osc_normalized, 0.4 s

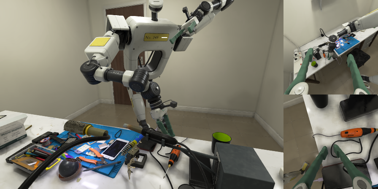R 620 -222 28, 34 25 -91, 58 -81 0, 22. L 417 -8 518, 33 -80 -50, -92 -16 -36, 124. Camera 1110 -611 441, -86 42 -30, 45 89 -3

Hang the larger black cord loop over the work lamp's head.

[-0.005, -0.010, -0.062, 0.000, 0.000, 0.000, 0.64, 0.000, 0.000, 0.000, 0.000, 0.000, 0.000, -1.00]
